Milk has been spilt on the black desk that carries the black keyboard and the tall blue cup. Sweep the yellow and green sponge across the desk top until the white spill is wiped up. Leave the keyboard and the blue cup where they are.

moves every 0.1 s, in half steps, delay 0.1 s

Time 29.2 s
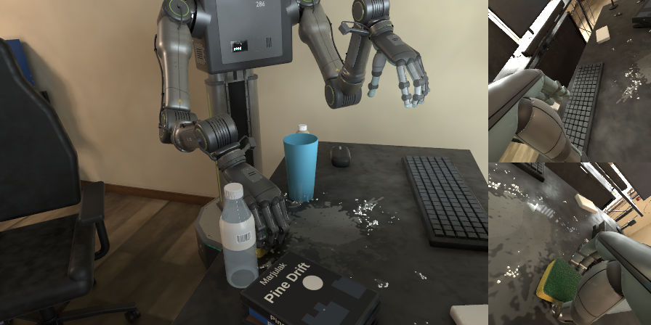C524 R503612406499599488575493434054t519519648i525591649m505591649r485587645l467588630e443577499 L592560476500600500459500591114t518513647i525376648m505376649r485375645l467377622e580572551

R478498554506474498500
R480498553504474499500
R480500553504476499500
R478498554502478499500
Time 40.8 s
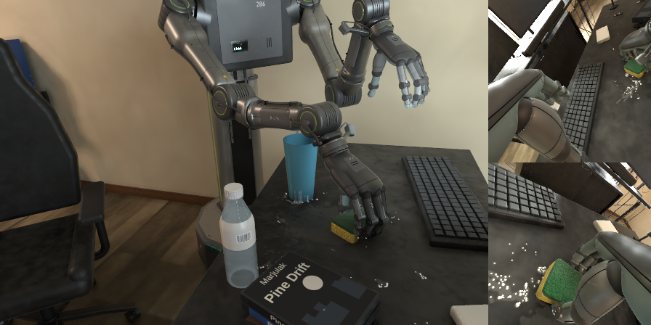C524 R556612411497600496559499419055t518518649i525591649m505590649r485587645l467588630e487560499 L592560476500600500459500591114t518513647i525376648m505376649r485375645l467377622e580572551

R544498523500498500500
R544498523
R541498522500494500500
R542498524500492500500
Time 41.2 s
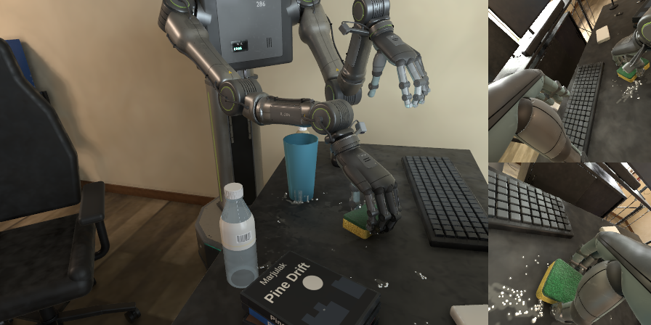C524 R564612415496600496560499420055t518518649i525591649m505590649r485587645l467588630e492557500 L592560476500600500459500591114t518513647i525376648m505376649r485375645l467377622e580572551

R540498525500486500500
R539498527500480500500
R539498527500478500500
R537498530499476498500
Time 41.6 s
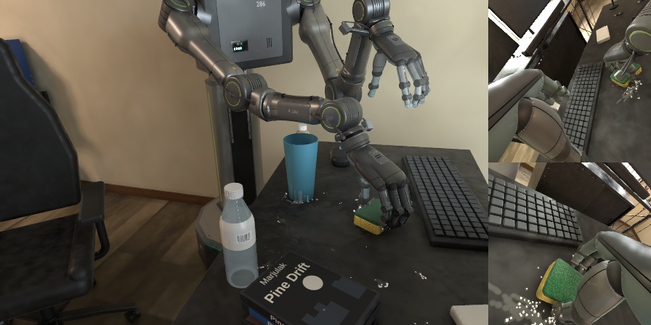C524 R571613418496600496566500425055t518518649i525591649m505590649r485587645l467588630e496554501 L593560476500600500459500591114t518513647i525376648m505376649r485375645l467377622e580572551

R536498532499478498500
R531500536500482500500
R526498540500484500500
R519498544500486500500
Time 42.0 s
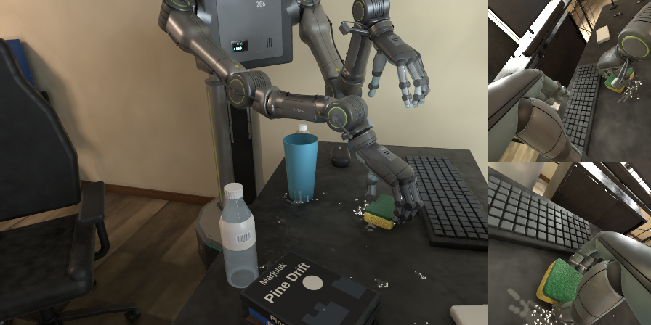C524 R577613423497600495575499433055t518518649i525591649m505590649r485587645l467588630e499552502 L593560476500600500459500591114t518513647i525376648m505376649r485375645l467377622e580572551

R511498547500488500500
R506498549502488499500
R498498551502490499500
R494498551
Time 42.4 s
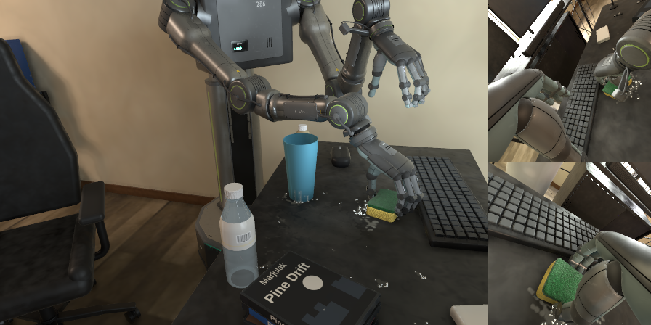C524 R580612430497600495579499439055t518518649i525591649m505590649r485587645l467588630e499557506 L593560476500600500459500591114t518513647i525376648m505376649r485375645l467377622e580572551

R487500551500496500500
R482500548
R473500540500500500500
R466500530500504500500
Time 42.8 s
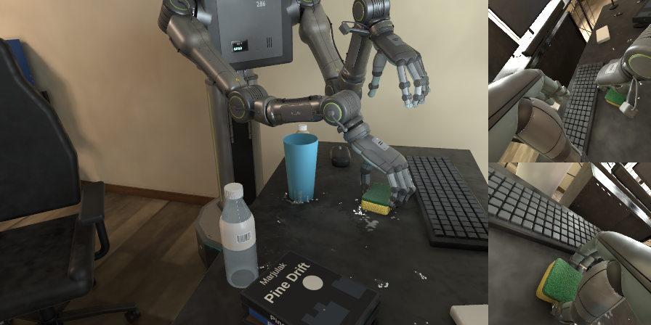C524 R578612438498600495581499441055t518518649i525591649m505590649r485587645l467588630e497566513 L593560476500600500459500591114t518513647i525376648m505376649r485375645l467377622e580572551

R458498518500510500500
R454500507501518502500
R453500497501528502500
R457498491500538500500
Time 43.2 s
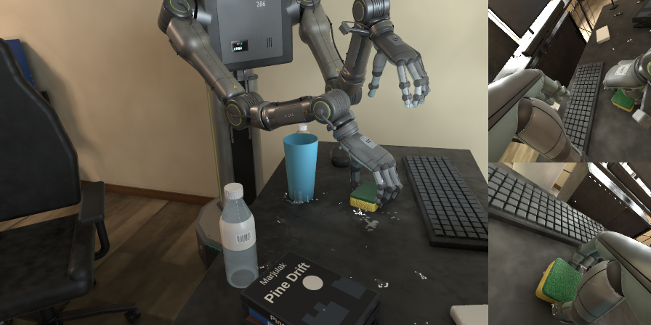C524 R572612441498600495577499436055t518518649i525591649m505590649r485587645l467588630e494573518 L593560476500600500459500591114t518513647i525376648m505376649r485375645l467377622e581572551

R462500487500544500500
R466498486500546500500
R469498483500546500500
R470498480500546500500
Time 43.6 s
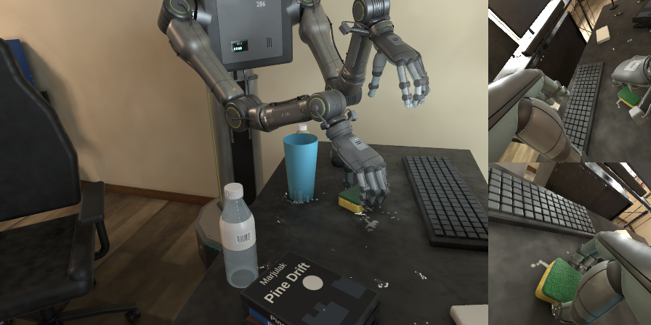C524 R566612439497600496559499419055t519518649i525591649m505590649r485587645l467588630e493575521 L593560476500600500459500591114t518513647i525376648m505376649r485375645l467377622e581572551

R472500473501544502500
R477500468501542502500
R480498460499534503500
R484498457498526501500
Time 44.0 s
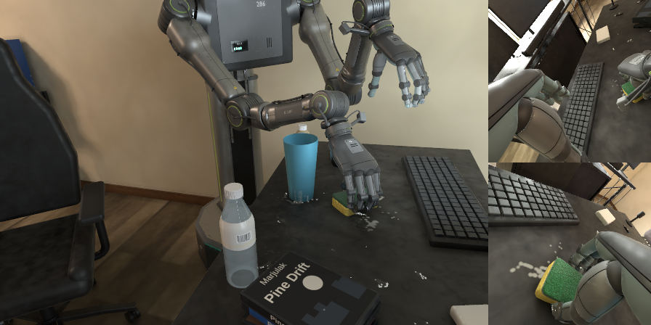C524 R562612435496600498540500408055t519518649i525591649m505590649r485587645l467588630e494574521 L593560476500600500459500591114t518513647i525376648m505376649r485375645l467377622e580572551

R487498454498516501500
R491498453500510500500
R493498454500508500500
R494498456500508500500
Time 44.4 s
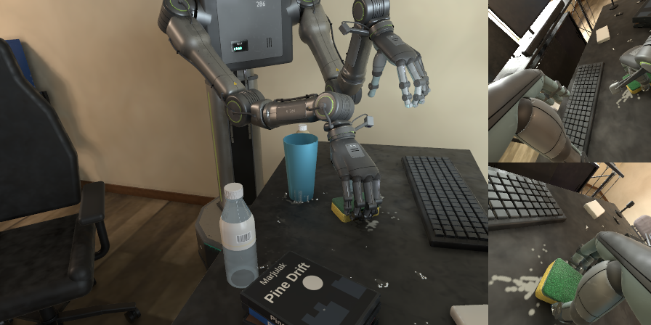C524 R560613426495600498528500404055t519518649i525591649m505590649r485587645l467588630e495569515 L593560476500600500459500591114t518513647i525376648m505376649r485375645l467377622e580572551

R491496454
R492490456497502499500
R485472461497494499500
R479454467497486499500
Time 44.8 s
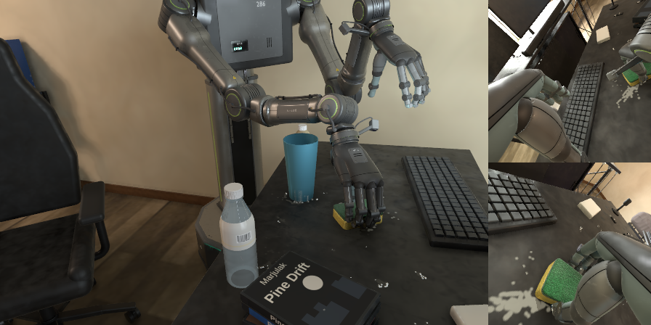C524 R559612419495600498525500403055t519518649i525591649m505590649r485587645l467588630e495563508 L593560476500600500459500591114t518513647i525376648m505376649r485375645l467377622e580572551

R469450477496474499500
R463458483496466499500
R456474487496458499500
R450484489497456499500
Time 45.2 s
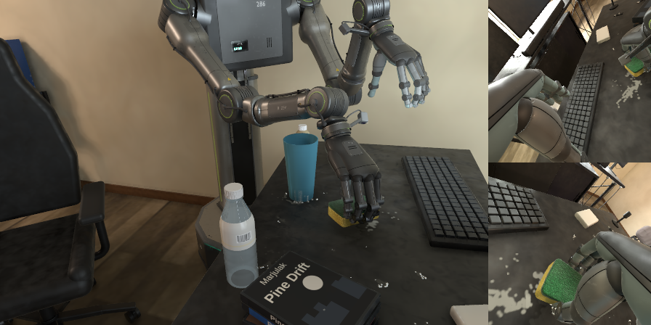C524 R554605414495600495539498408055t519518649i525591649m505590649r485587645l467588630e490563504 L592560476500600500459500591114t518513647i525376648m505376649r485375645l467377622e580572551

R448488490497454499500
R446490490497452499500
R448492490497452499500
R447494492497452499500
